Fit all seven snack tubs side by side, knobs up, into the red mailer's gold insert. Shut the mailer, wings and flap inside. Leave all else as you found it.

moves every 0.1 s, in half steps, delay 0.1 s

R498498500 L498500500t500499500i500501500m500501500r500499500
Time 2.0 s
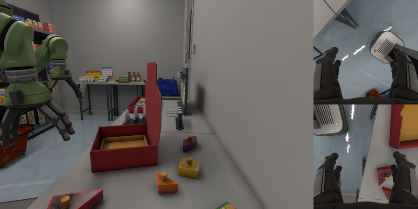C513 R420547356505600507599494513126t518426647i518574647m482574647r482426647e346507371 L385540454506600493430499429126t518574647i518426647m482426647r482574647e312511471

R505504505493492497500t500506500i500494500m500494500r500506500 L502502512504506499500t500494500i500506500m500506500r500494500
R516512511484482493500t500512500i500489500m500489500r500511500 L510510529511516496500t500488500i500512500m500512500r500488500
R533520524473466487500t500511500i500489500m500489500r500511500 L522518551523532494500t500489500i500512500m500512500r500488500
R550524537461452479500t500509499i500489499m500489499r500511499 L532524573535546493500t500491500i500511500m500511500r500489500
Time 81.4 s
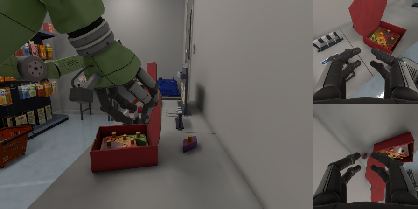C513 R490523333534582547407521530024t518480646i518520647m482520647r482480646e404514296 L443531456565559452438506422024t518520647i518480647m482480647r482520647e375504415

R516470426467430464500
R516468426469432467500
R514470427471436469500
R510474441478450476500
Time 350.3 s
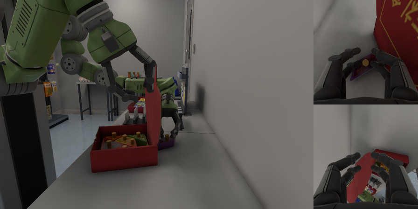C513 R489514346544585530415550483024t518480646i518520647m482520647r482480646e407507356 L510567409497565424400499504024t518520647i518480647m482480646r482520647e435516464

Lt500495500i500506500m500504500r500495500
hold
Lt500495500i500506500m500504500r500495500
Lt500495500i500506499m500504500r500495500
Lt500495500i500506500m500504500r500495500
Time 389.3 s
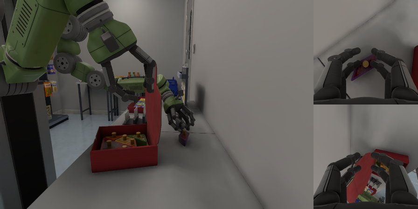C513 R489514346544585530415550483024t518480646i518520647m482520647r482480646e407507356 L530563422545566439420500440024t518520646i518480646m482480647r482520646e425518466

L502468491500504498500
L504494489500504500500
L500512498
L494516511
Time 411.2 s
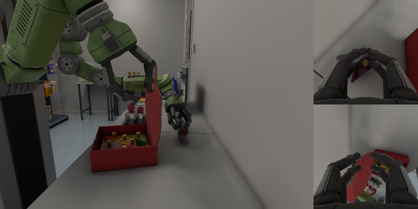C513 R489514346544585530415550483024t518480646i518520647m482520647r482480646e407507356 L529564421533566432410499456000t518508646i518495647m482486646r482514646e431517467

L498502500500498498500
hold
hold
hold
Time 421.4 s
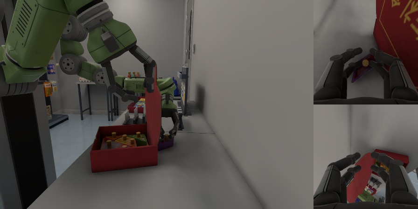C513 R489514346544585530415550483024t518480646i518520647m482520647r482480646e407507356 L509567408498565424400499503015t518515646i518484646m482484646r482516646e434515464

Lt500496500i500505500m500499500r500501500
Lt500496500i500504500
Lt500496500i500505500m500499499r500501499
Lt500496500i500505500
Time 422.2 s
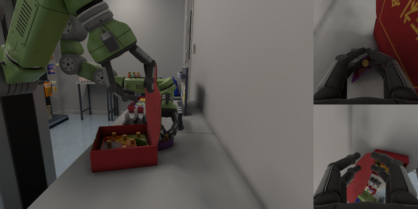C513 R489514346544585530415550483024t518480646i518520647m482520647r482480646e407507356 L509567408497565424400499503000t518508646i518493647m482485647r482515646e434515464

Lt500494498i500508496
Lt500497499i500504498m500505498r500495498
hold
hold
hold
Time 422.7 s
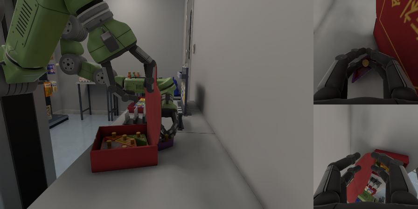C513 R489514346544585530415550483024t518480646i518520647m482520647r482480646e407507356 L509567408497565424400499503000t518506646i518494646m482486646r482514646e434515464

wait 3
Lt500498499i500504498
hold
Li500503499r500495499
Lt500498499
hold
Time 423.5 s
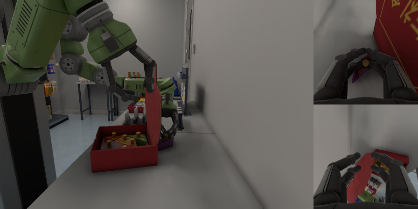C513 R489514346544585530415550483024t518480646i518520647m482520647r482480646e407507356 L509567408497565424400499503000t518507646i518494646m482486646r482514646e434515464

Lr500495498
hold
hold
hold
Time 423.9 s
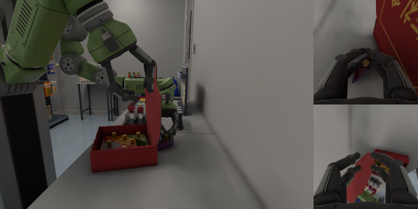C513 R489514346544585530415550483024t518480646i518520647m482520647r482480646e407507356 L509567408497565424400499503000t518507646i518493646m482487646r482514646e434515464

hold
Li500504498
hold
Lt500497499
hold
hold
Lt500498499
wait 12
L503488504500498500500
L510472508500490500500
L528466519500476498500
L554472534500458498500
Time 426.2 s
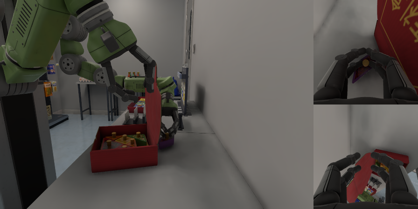C513 R490514346544585530415550483024t518480646i518520647m482520647r482480646e407507356 L510564409500565424400499500000t518507646i518494646m482487646r482514646e434515464

L571486547500448500500
L577500550500446500500
L563518540500454500500
L540530525500468498500
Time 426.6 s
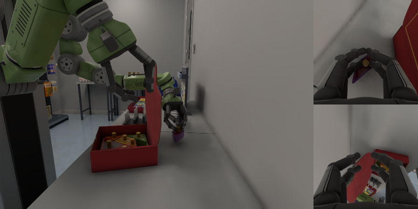C513 R489514346544585530415550483024t518480646i518520647m482520647r482480646e407507356 L524561418524566428406499467000t518507646i518494646m482487646r482514646e432515466

L517528513502482498500
L503514504m500504499
hold
hold
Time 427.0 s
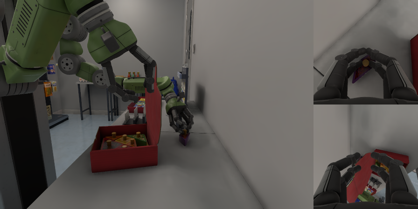C513 R489514346544585530415550483024t518480646i518520647m482520647r482480646e407507356 L530566421535566433412500453000t518507646i518494646m482487646r482514646e431517466

Lt500498499
Lt500500499i500502499m500504499r500496499
Lt500505500i500495500m500500499r500500499
Lt500511501i500488501m500495500r500504500
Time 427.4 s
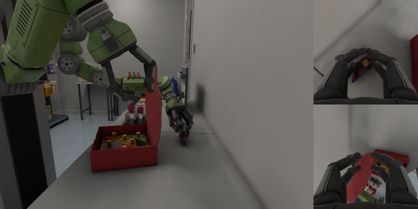C513 R489514346544585530415550483024t518480646i518520647m482520647r482480646e407507356 L530566421535566433412500453000t518507646i518494646m482486646r482514646e431517466

Lt500512501i500486501m500494500r500506500
Li500490501m500494501
Lm500497500
hold
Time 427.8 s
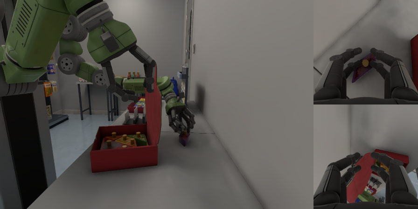C513 R489514346544585530415550483024t518480646i518520647m482520647r482480646e407507356 L530566421535566433412500453022t518519647i518482647m482481647r482519646e431517466

hold
L498492502
L498476500
L496462501498500500500
L490454500498500498500
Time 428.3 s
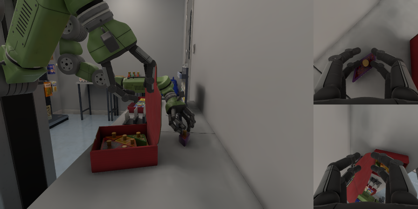C513 R489514346544585530415550483024t518480646i518520647m482520647r482480646e407507356 L530565421535566433412500453024t518520647i518480647m482480646r482520646e431517466

L492466502
L500490500500498500500
L506506501502498502500
hold
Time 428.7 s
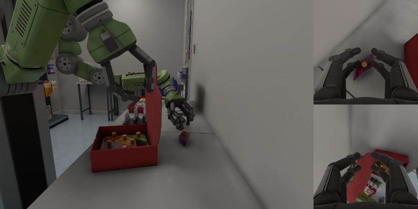C513 R489514346544585530415550483024t518480646i518520647m482520647r482480646e407507356 L529558421536565433412500453024t518520647i518480647m482480646r482520646e430516467

hold
hold
hold
L498498500
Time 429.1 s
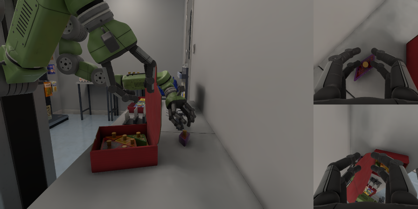C513 R490514346544585530415550483024t518480646i518520647m482520647r482480646e407507356 L530560421536566434412500452024t518520647i518480647m482480646r482520646e430515466

L500500500
L500514498
L500526498
L498532498
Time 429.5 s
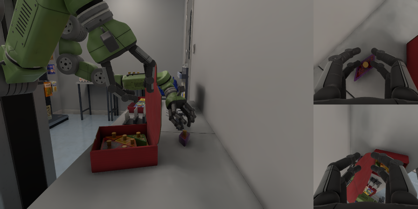C513 R489514346544585530415550483024t518480646i518520647m482520647r482480646e407507356 L530560421536566434412500452024t518520647i518480647m482480646r482520646e431516466

L498526500
L498516500
L498504500
hold
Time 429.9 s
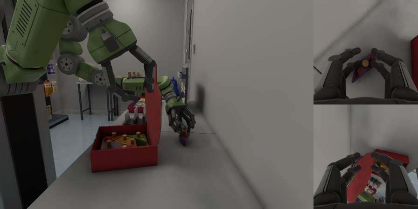C513 R489514346544585530415550483024t518480646i518520647m482520647r482480646e407507356 L530566421536566434412500452024t518520647i518480647m482480646r482520646e431517466

hold
Lt500497500i500503500m500502500r500498500
Lt500495500i500505500m500505500r500495500
Lt500495500i500505500
Lt500495500i500506500m500505500r500495500
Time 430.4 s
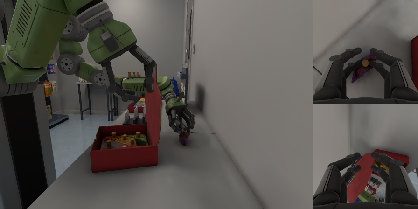C513 R489514346544585530415550483024t518480646i518520647m482520647r482480646e407507356 L530566421536566434412500452018t518517647i518483647m482482646r482518646e431517466

Lt500495500i500506500m500505500r500495500
Lt500495500i500506500m500505500r500495500
Lt500495500i500506500m500499500r500501500
Lt500495500i500506499m500499499r500501499
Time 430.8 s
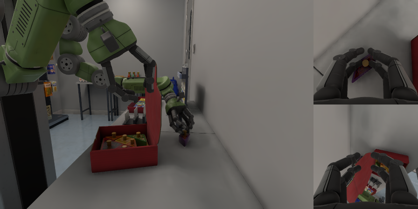C513 R489514346544585530415550483024t518480646i518520647m482520647r482480646e407507356 L530566421536566434412500452005t518511647i518490647m482485647r482515647e431517466

Lt500495500i500506500
Lt500499500i500502499m500503499r500497499
Lt500497498i500506497m500508498r500492498
Lt500498498i500504497m500507498r500493498
L498496500500502500500t500496497i500507496m500509497r500491497
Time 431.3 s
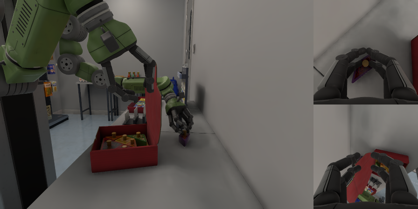C513 R489514346544585530415550483024t518480646i518520647m482520647r482480646e407507356 L530566421536566434412500452000t518507647i518494646m482485646r482515646e431517466

L498486500500506500500t500498499i500503498m500506498r500494498
L494476499500510500500i500503499
L480470490500518500500
L465472480500526500500
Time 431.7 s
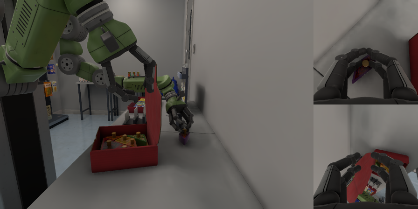C513 R489514346544585530415550483024t518480646i518520647m482520647r482480646e407507356 L530565421534566433411500455000t518507646i518494646m482486646r482514646e432516466

L458480476500532500500
L456488474498534500500
L454496473498536500500
L452502473500536500500
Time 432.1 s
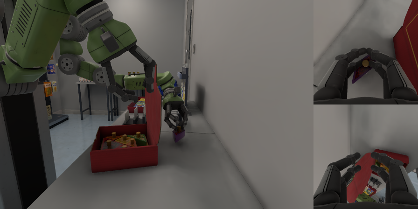C513 R489514346544585530415550483024t518480646i518520647m482520647r482480646e407507356 L522560416519566427403500475000t518507646i518494646m482486646r482514646e433514466

L452508473500534500500
L454516475500530500500
L465524480500520502500
L482526489500510500500
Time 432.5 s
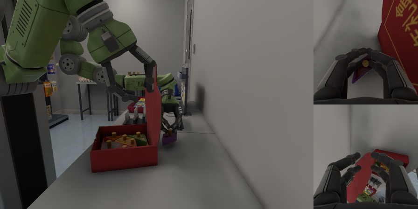C513 R489514346544585530415550483024t518480646i518520647m482520647r482480646e407507356 L511562410501566425400500499000t518507646i518494646m482486646r482514646e434514464

L491520498500504500500
hold
hold
hold
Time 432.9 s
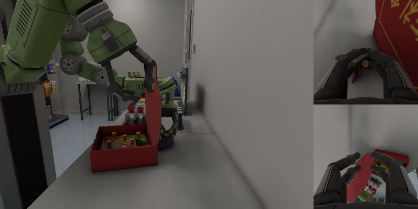C513 R489514346544585530415550483024t518480646i518520647m482520647r482480646e407507356 L509566408497566425400500504000t518507646i518494646m482486646r482514646e435515464

hold
hold
hold
Lt500499500i500502499m500504499r500496499
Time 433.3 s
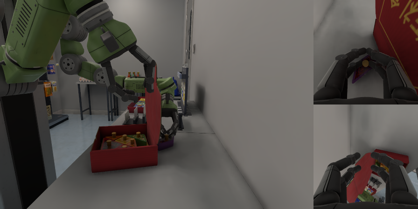C513 R489514346544585530415550483024t518480646i518520647m482520647r482480646e407507356 L509566408497566425400500504000t518507646i518494646m482486646r482514646e435515464

Lt500505500i500495500m500500499r500500499
Lt500510500i500488500m500496500r500504500
Lt500512500i500486501m500495500r500505500
Lm500495500r500505500
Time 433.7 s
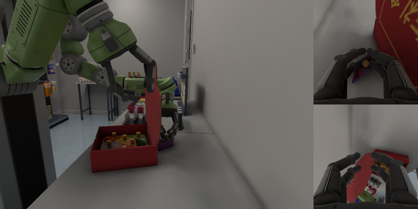C513 R489514346544585530415550483024t518480646i518520647m482520647r482480646e407507356 L509566408497566425400500504005t518512646i518490646m482484646r482516646e435515464

Lr500503500
Li500498500m500499500r500501500
hold
L498492500
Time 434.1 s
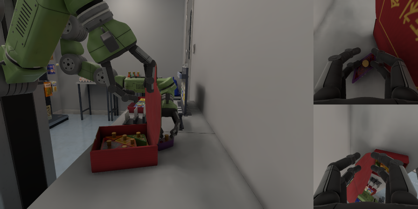C513 R489514346544585530415550483024t518480646i518520647m482520647r482480646e407507356 L509566408497566425400500504024t518520646i518480647m482480646r482520646e435515464

L498478500
L503464504
L512456508
L510458508
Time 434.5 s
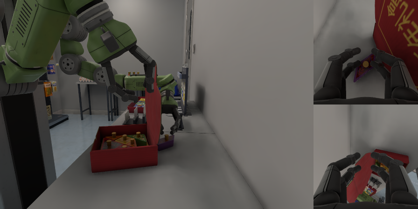C513 R489514346544585530415550483024t518480646i518520647m482520647r482480646e407507356 L510561409497566425400500504024t518520646i518480647m482480646r482520646e435514464

L496470501
L487492495
L487512495
L493518497500498500500
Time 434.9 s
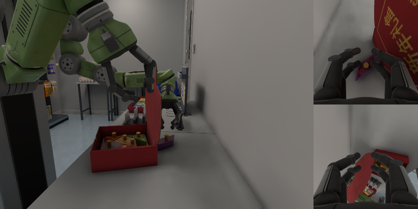C513 R489514346544585530415550483024t518480646i518520647m482520647r482480646e407507356 L510557409497566425400500504024t518520646i518480647m482480646r482520646e435512464

hold
L498502500
hold
hold
L498512502
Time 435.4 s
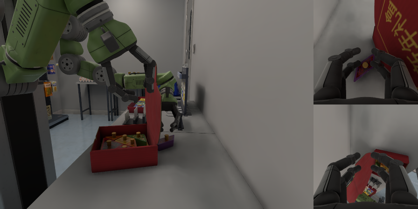C513 R489514346544585530415550483024t518480646i518520647m482520647r482480646e407507356 L509559408498566425400500503024t518520646i518480647m482480646r482520646e434513464

L498528502
L498534502
L498528502
L498516502
